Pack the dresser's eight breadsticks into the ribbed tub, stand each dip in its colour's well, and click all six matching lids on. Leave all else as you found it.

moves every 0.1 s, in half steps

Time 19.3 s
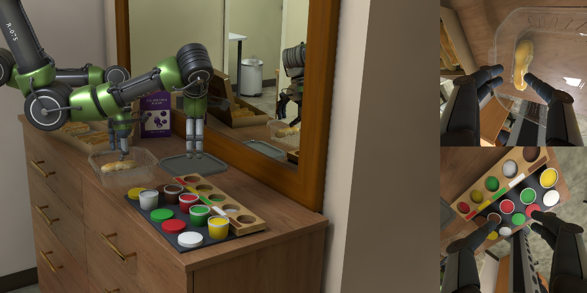C520 R487620589500600500502500400057t500462645i512537646m488537646e404589571 L425651670484593533541536416034t500526645i512475647m488475647e340587659

L439436597479488493500
L430456610480486491500
L424474616482486492500
L423490617483486493500
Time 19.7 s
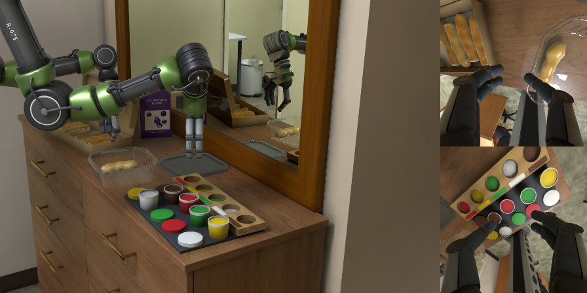C520 R487620589500600500502500400057t500462645i512537646m488537646e404589571 L414643686487597520549524416034t500526645i512475647m488475647e330590664

L421498616486488492500
L419502615486488492500
L419502615487486490500
L418506614487486490500
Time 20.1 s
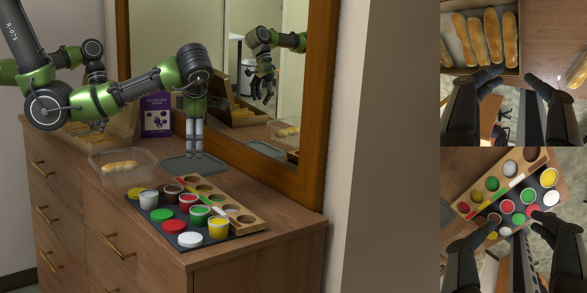C520 R487620589500600500502500400057t500462645i512537646m488537646e404589571 L402643705491599510556514418034t500526645i512475647m488475647e324591667

L416506613490486490500
L416508613490486490500
L416506609490486490500
L426506596491486491500
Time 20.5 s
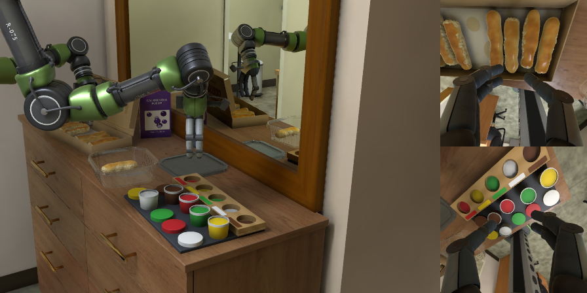C520 R487620589500600500502500400057t500462645i512537646m488537646e404589571 L388644723497600503563504423034t500526645i512475647m488475647e320591672

L439504576493490492500
L460502546
hold
hold
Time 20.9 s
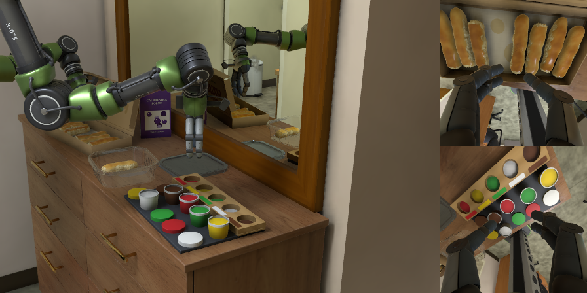C520 R487620590500600500502500400057t500462645i512537646m488537646e404589571 L380645733501600499567499425034t500526645i512475647m488475647e319590675

hold
hold
hold
L505518507497498496500t500504500i500495500m500496500
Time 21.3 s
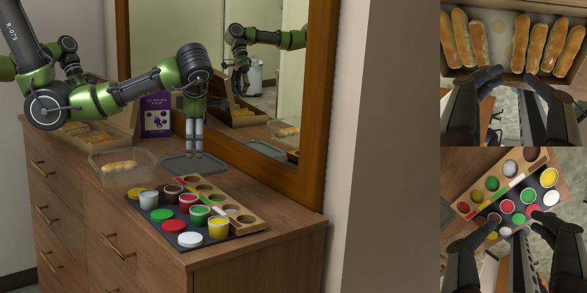C520 R487620589500600500502500400057t500462645i512537646m488537646e404589571 L380645733500600500567500425034t500526645i512475647m488475647e319590675

L511538518492500493500t500513500i500487500m500487500
L518562529488500489500m500488500
L521572532486500488500t500508500
L518570529488500489500
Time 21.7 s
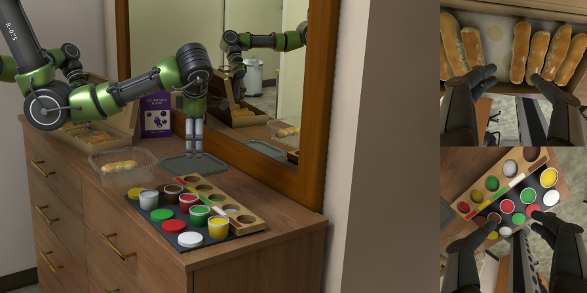C520 R487620589500600500502500400057t500462645i512537646m488537646e404589571 L383653737505600494566492426057t500538645i512463647m488463647e322589681

L513560518
L504548509496500495500
L499540502
L498526499
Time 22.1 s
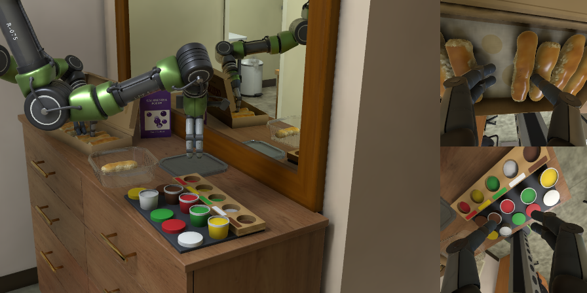C520 R487620590500600500502500400057t500462645i512537646m488537646e404589571 L385662739508599490566487426059t500539645i512462647m488462647e325586686

hold
hold
hold
L498504499
hold
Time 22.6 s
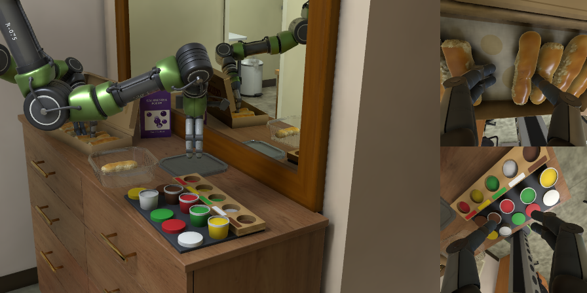C520 R487620589500600500502500400057t500462645i512537646m488537646e404589571 L385663739509599491566487426059t500539645i512462646m488462646e325586687

L497504501497500498500t500495500i500505500m500505500
L493502505494500494500
L491502509491500491500t500495500
L489502508490500490500t500495500i500505500m500505500
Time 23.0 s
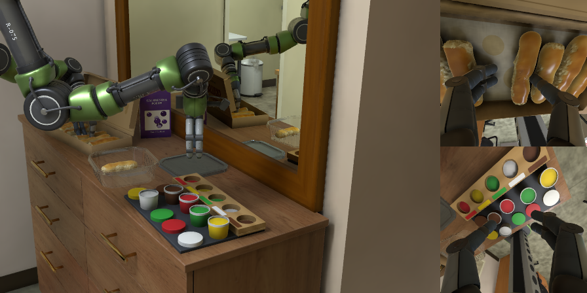C520 R487620589500600500502500400057t500462645i512537646m488537646e404589571 L384663740511599489566484427052t500535645i512466646m488466646e325586688

L492502507491500492500t500495500i500505500m500505500
L493502505t500495500i500504501m500504501
L495504502496502495500i500502500m500502500
Lt500494499i500504500m500504500
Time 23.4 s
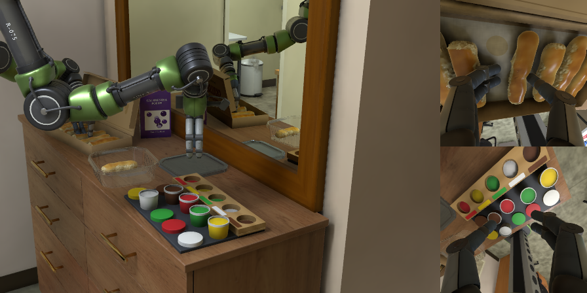C520 R487620589500600500502500400057t500462645i512537646m488537646e404589571 L383663741514598485565479427042t500530645i512471646m488471646e325585691

Lt500491498i500507499m500506499
L499502497498500499500t500491498m500506499
Lt500503501i500498501m500498501
Lt500507502
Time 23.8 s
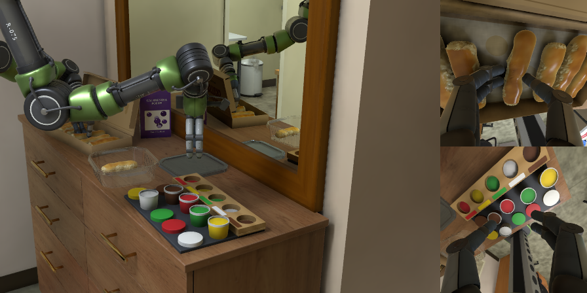C520 R487620589500600500502500400057t500462645i512537646m488537646e404589571 L383664741515598484565478427030t500523644i512476645m488476645e325585691

Lt500508502i500494502m500494502
Lt500503501i500494502
Li500494502m500494502
L498502499502500501500t500498499i500498501m500498501
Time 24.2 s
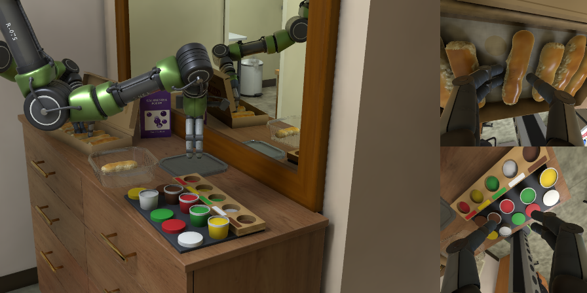C520 R487620589500600500502500400057t500462645i512537646m488537646e404589571 L383663741515598484565478427039t500530646i512474647m488474646e325585691

L501502494512500511500t500497499i500498501
L506502490523500520500
L507504488528500525500
L503504490527500522500
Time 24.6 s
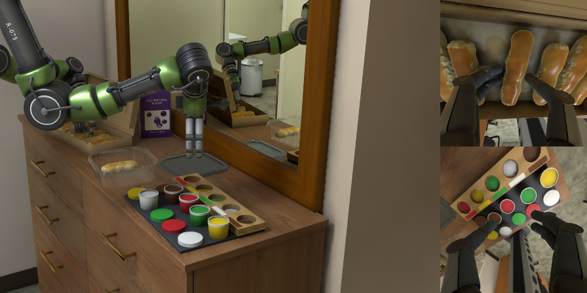C520 R487620590500600500502500400057t500462645i512537646m488537646e404589571 L384664740504600495566493426037t500528645i512473647m488473647e325586686

L501502494517500514500m500501500
Li500499500
hold
Li500501499
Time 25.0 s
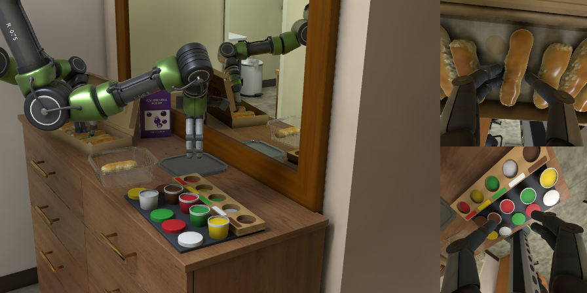C520 R487620589500600500502500400057t500462645i512537646m488537646e404589571 L384664740500600501567501425037t500528645i512473647m488474647e325587684

hold
hold
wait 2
L497500496
hold
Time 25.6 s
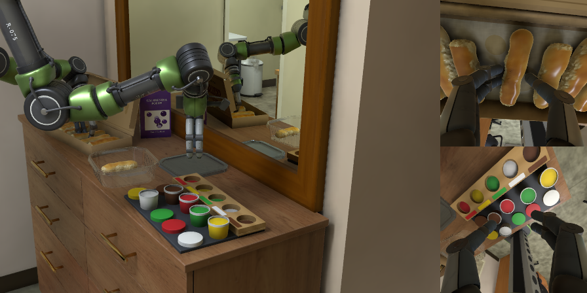C520 R487620589500600500502500400057t500462645i512537646m488537646e404589571 L384664740500600501567501425037t500528645i512474646m488474647e325587683

hold
L498498499
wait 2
L498498499500508500500t500492500i500504500m500506499
L498498499500514500500t500490500
L498498499500514500500t500495500i500504500m500505500
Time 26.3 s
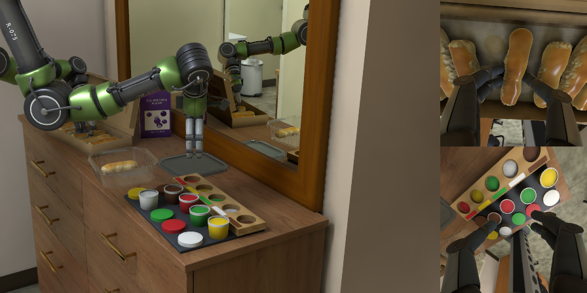C520 R487620589500600500502500400057t500462645i512537646m488537646e404589571 L384664740500600501564501423028t500522645i512476646m488477647e325587684

Lt500496500i500504500m500505500
L498498499498504499500i500504500m500505500
Li500505500m500505500
Li500501500m500503499
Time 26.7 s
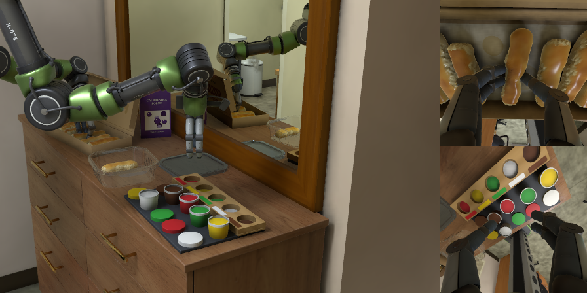C520 R487620589500600500502500400057t500462645i512537646m488537646e404589571 L384664740500600500561500421023t500520646i512480647m488480647e326587684

Lt500497499i500501500m500503499
Lt500496499i500501499
hold
L498490499
L496472495
L498450487
